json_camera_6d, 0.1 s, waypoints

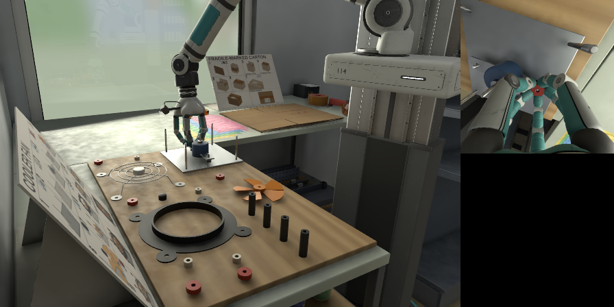R -127 -39 1228, 8 98 19, 15 -20 97, 19, tips 0 -17 146, 16 -7 146, 14 11 146, -8 15 146, -17 -3 146. Base. Camera 1243, 1 -94 -33
{"arm": {"position": [-0.127, -0.039, 1.228], "rotation": [-0.986, 0.046, 0.159, 0.147, -0.195, 0.970], "gripper": 0.019, "thumb": [0.000, -0.017, 0.146], "index": [0.016, -0.007, 0.146], "middle": [0.014, 0.011, 0.146], "ring": [-0.008, 0.015, 0.146], "little": [-0.017, -0.003, 0.146]}, "base": [0.000, 0.000, 0.000]}

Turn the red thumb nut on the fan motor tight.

{"arm": {"position": [-0.127, -0.040, 1.227], "rotation": [-0.979, 0.033, 0.200, 0.190, -0.192, 0.963], "gripper": 0.004, "thumb": [0.000, 0.000, 0.135], "index": [-0.006, 0.004, 0.131], "middle": [-0.008, -0.004, 0.130], "ring": [0.002, -0.007, 0.130], "little": [0.007, -0.003, 0.132]}, "base": [0.000, 0.000, 0.000]}
